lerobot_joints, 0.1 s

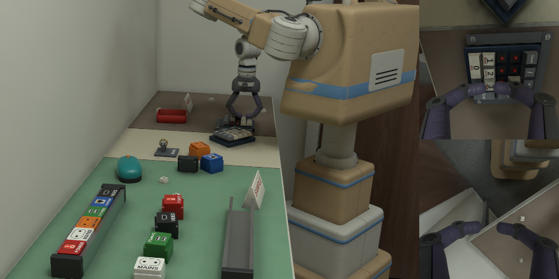R joints 134 40 -104 125 -84 34 82, 312 -264 1053, 0 0 -100, 0 100 0, 20, tips 0 -19 130, 0 18 130. L joints 108 3 -111 109 -65 9 55, 315 78 882, 0 0 -100, 77 64 0, 9, tips 0 14 130, 0 -12 130. Torso joints 481. Base. Camera -742 1333 1355, 66 -68 -32, -71 -70 4
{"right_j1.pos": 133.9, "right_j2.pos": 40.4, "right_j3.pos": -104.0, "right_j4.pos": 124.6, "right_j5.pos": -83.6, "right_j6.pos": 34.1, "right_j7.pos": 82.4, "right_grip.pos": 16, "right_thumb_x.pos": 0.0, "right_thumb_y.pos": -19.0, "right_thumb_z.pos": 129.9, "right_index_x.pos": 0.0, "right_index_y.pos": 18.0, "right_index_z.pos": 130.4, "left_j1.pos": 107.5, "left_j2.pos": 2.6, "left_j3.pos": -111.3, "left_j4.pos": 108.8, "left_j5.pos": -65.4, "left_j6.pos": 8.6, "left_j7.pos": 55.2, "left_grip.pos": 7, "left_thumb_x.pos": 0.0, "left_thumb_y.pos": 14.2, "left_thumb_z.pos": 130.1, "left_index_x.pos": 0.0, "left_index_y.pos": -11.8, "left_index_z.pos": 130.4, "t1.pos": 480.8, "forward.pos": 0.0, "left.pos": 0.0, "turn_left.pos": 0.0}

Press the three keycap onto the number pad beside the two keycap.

{"right_j1.pos": 133.9, "right_j2.pos": 40.3, "right_j3.pos": -104.0, "right_j4.pos": 124.7, "right_j5.pos": -83.6, "right_j6.pos": 34.1, "right_j7.pos": 82.4, "right_grip.pos": 16, "right_thumb_x.pos": 0.0, "right_thumb_y.pos": -19.0, "right_thumb_z.pos": 129.8, "right_index_x.pos": 0.0, "right_index_y.pos": 18.1, "right_index_z.pos": 130.3, "left_j1.pos": 107.8, "left_j2.pos": 2.7, "left_j3.pos": -111.2, "left_j4.pos": 109.1, "left_j5.pos": -65.5, "left_j6.pos": 8.7, "left_j7.pos": 55.3, "left_grip.pos": 9, "left_thumb_x.pos": 0.0, "left_thumb_y.pos": 15.7, "left_thumb_z.pos": 130.1, "left_index_x.pos": 0.0, "left_index_y.pos": -13.3, "left_index_z.pos": 130.4, "t1.pos": 480.8, "forward.pos": 0.0, "left.pos": 0.0, "turn_left.pos": 0.0}
